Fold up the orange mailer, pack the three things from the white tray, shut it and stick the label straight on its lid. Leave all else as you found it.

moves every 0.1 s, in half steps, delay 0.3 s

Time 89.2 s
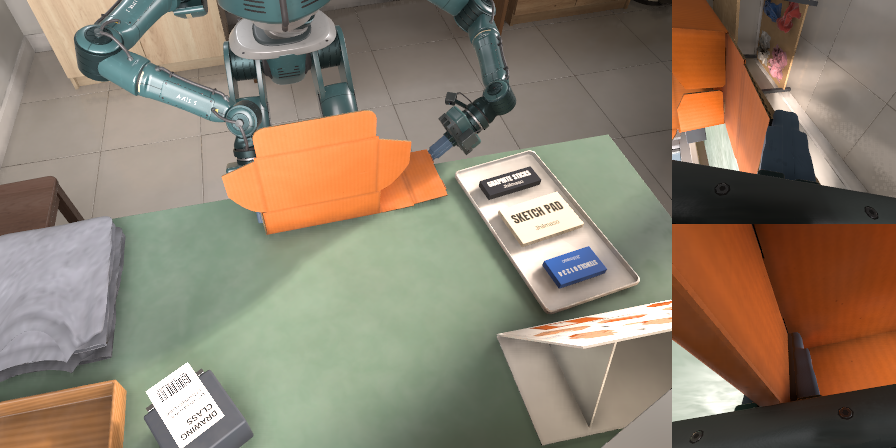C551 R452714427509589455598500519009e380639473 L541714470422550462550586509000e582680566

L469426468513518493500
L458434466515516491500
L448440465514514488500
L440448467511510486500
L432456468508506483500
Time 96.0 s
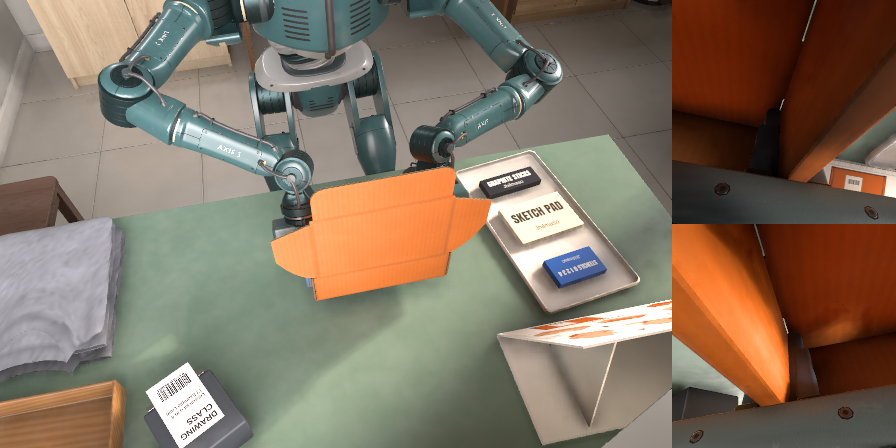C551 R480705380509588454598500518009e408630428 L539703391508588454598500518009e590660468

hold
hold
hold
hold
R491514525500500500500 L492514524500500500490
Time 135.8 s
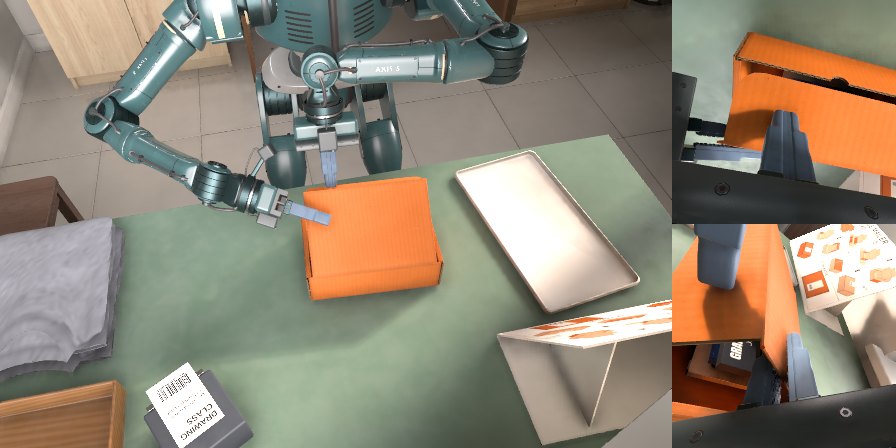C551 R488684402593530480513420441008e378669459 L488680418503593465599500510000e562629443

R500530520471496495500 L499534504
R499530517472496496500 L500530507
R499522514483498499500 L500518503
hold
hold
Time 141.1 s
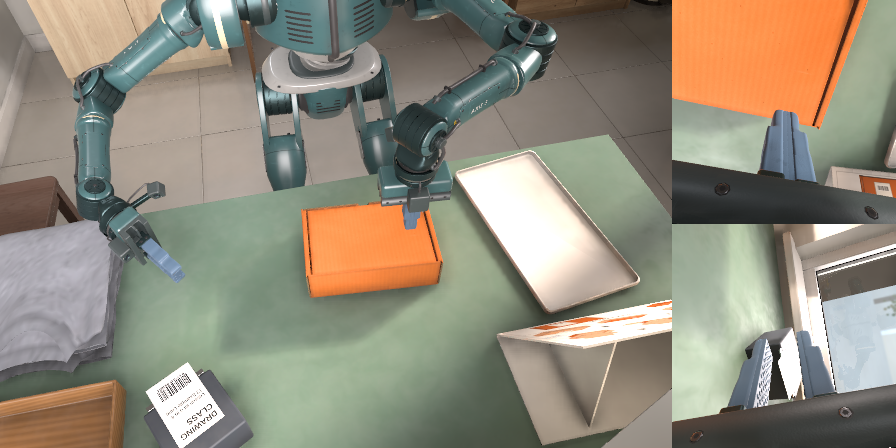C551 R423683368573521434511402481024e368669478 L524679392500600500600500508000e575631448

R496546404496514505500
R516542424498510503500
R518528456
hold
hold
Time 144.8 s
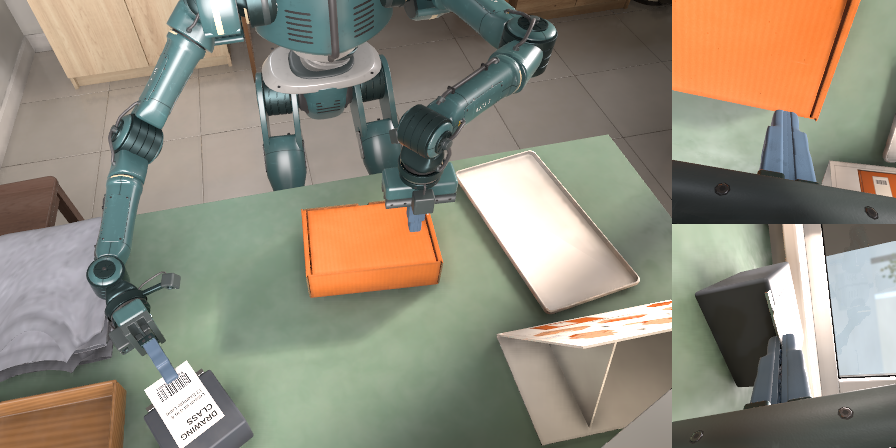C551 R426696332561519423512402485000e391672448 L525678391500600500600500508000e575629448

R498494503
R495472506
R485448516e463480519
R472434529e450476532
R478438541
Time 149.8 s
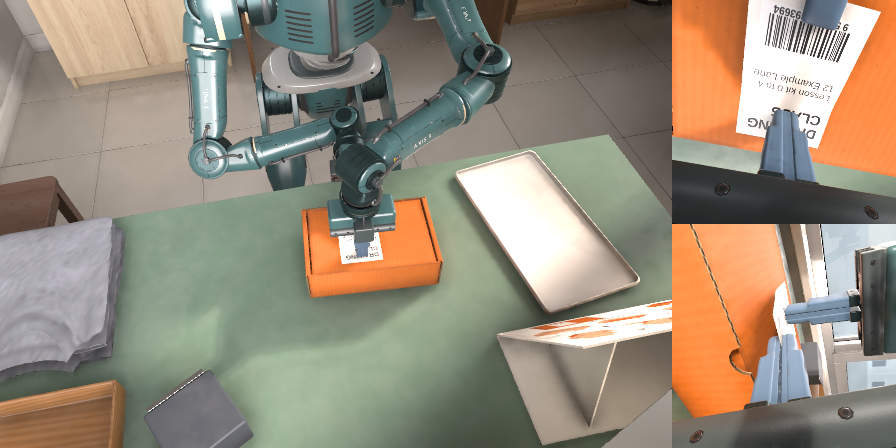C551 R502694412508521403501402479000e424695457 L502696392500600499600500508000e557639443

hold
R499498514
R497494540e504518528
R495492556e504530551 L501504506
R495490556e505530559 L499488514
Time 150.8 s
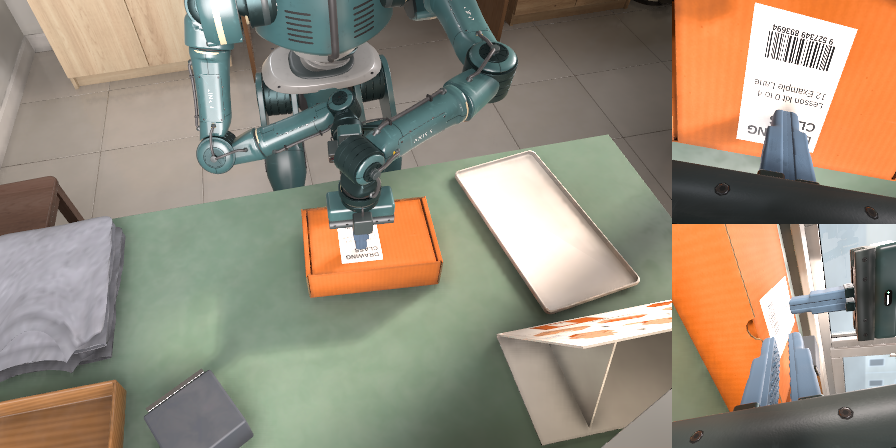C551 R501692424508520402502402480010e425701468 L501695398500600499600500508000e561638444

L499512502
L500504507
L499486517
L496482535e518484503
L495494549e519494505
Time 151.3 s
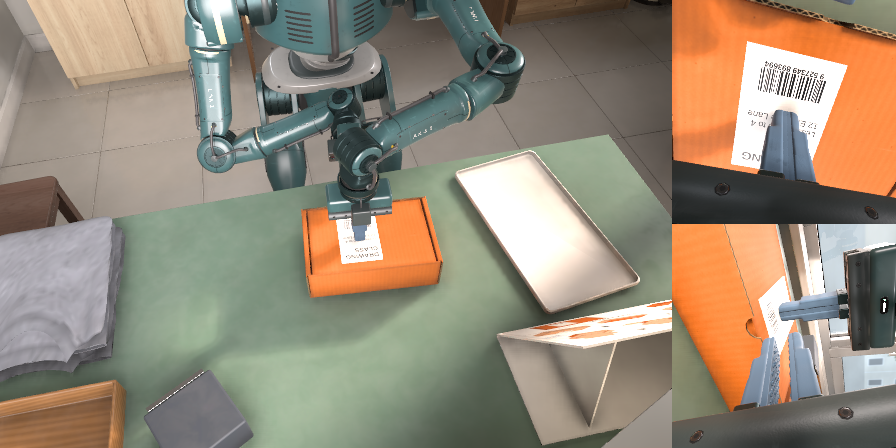C551 R501692424508520402502402480010e425701469 L501697401500600499600500508000e563640444

L496514545e518506506
L499518524
L500516507
L499512502
hold
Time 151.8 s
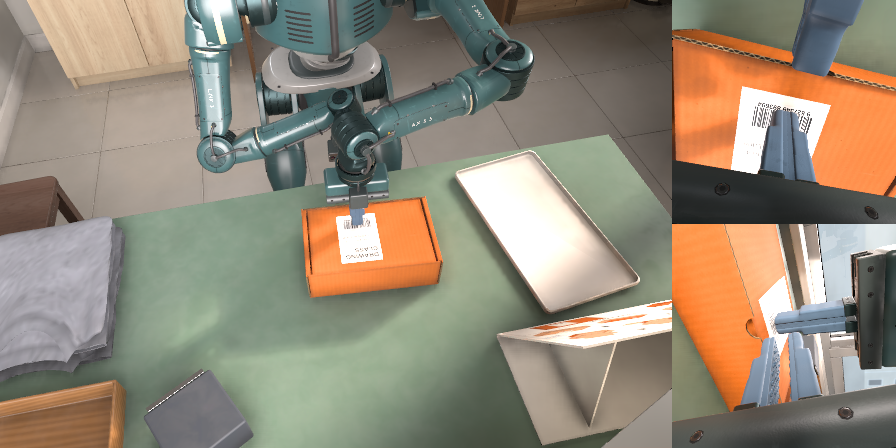C551 R501692424508520402502402480010e425701469 L500697410500600499600500508000e567639445

hold
hold
hold
R498500499
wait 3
R498476496503500500530 L512466501503500500540
R490454490503498500500e500500500 L530422503
R468450473503492500500e466496502 L564408502
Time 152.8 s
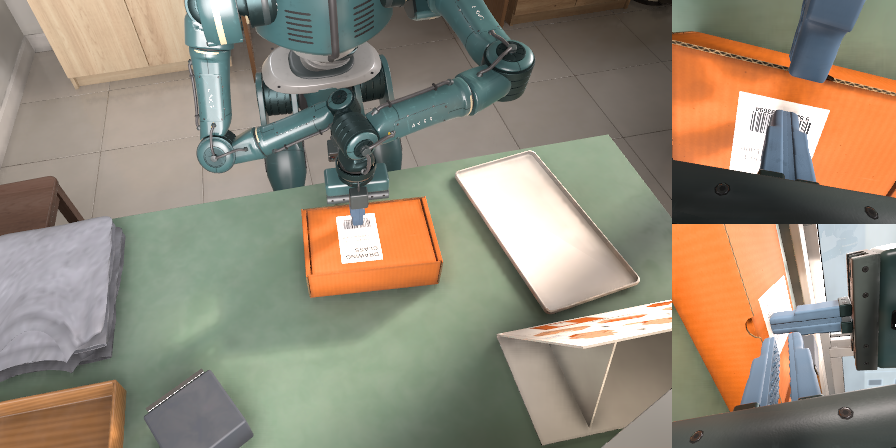C551 R500692424508520402502402480010e425701469 L500697411500600499600500508000e567639446

R443466453502488501500 L590428504
R429474438503484502500 L606444503
R424476434504482501500 L610448504
R420480436504482501500 L610456504500500500500
R419486441504482501500e369416480 L603466504e566482548
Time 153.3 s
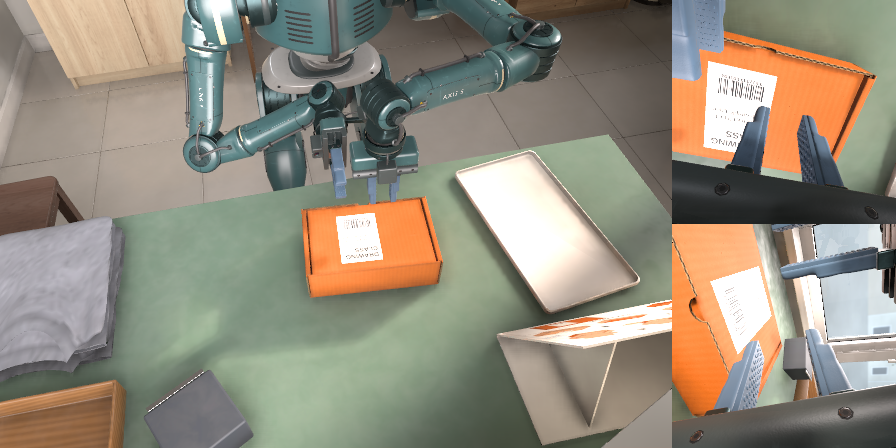C551 R490682415516523404504403477040e412698466 L518679411500600500600500508035e582631451

R440492459503486500500e401424484 L573482500
R464496478503492500500e442452496 L538494499
R480500487502496501500e469474504 L520498500
R481500488502496501500 L518500499
R481500488500496500500 L520500500
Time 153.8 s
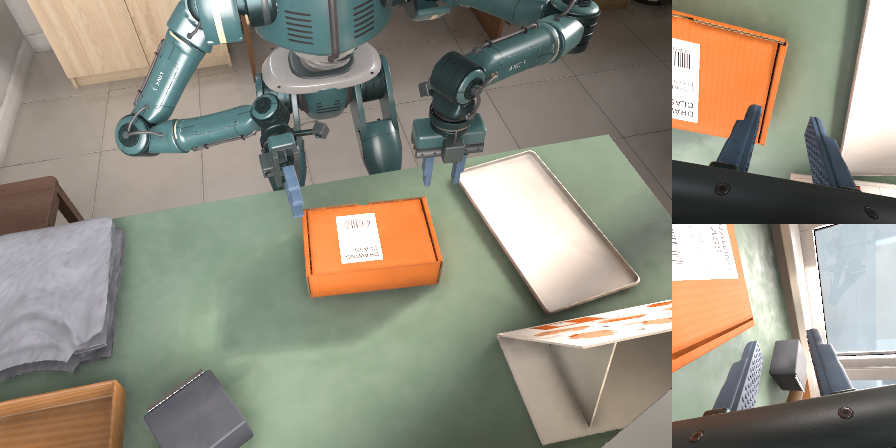C551 R475679404528526408507403475040e388683463 L539672412500600500600500508040e595628460

R481500488500496500500 L518500499
R485500491500494500500e470460492 L517498501
R486498489500494500500e465432473 L517500501
R486498489500494500500e466410459 L520500500
R484498488500494503500e471396455 L520500500
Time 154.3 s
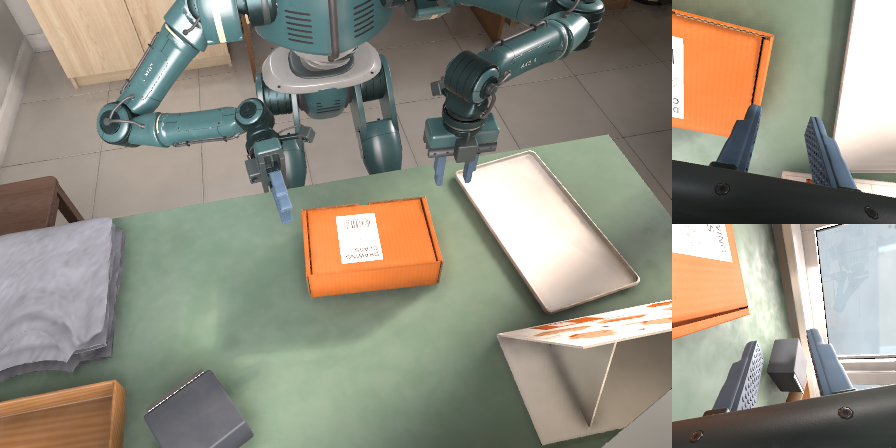C551 R470679401532527409509404474040e380676464 L544671411500600500600500508040e598628463

R475500486e474390462 L521498499
R469500481502494501500e475392481 L526498499
R463502479503492500500e471414505 L533498500
R461500478503492500500e469442524 L534498501
R465500480503492502500e471462531 L536498500
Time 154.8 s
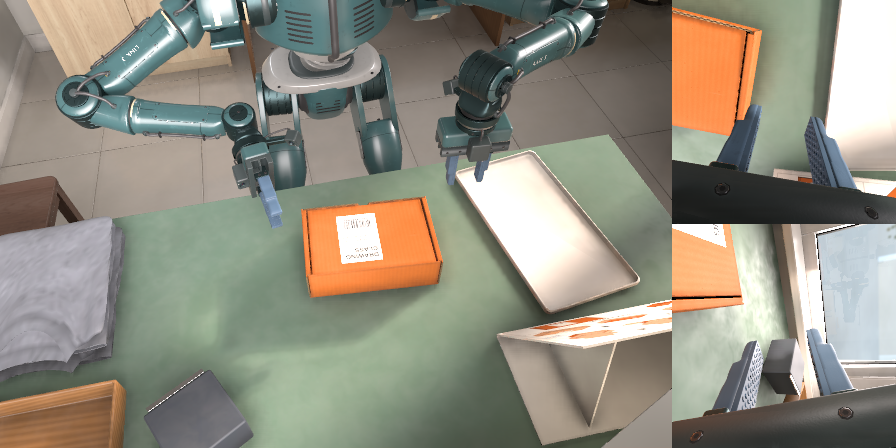C551 R465679398535528411511404474040e372654455 L549671411500600500600500508040e600628465

R466500479503492502500e474474533 L536498500
R472500484502492501500e481480528 L530500500
R483500492
hold
hold
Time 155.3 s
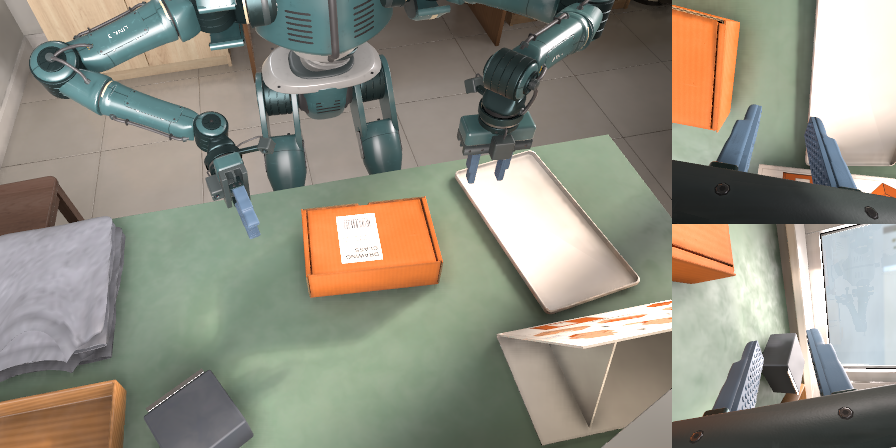C551 R455679392542530414513405473040e364638462 L559671411500600500600500508040e605628470

hold
L500500500
hold
hold
hold
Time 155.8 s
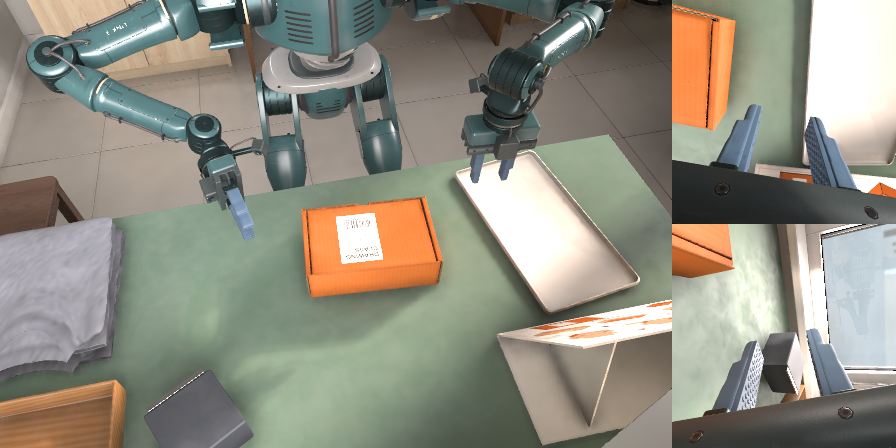C551 R454679392543530415514405473040e364637462 L559671411500600500600500508040e605628470

hold
hold
hold
hold
hold
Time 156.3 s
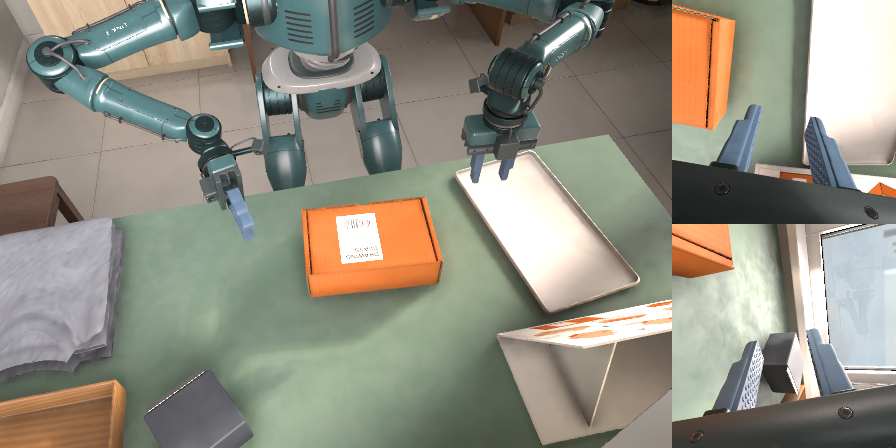C551 R454679392543530415514405473040e364637462 L559671411500600500600500508040e605628470

done
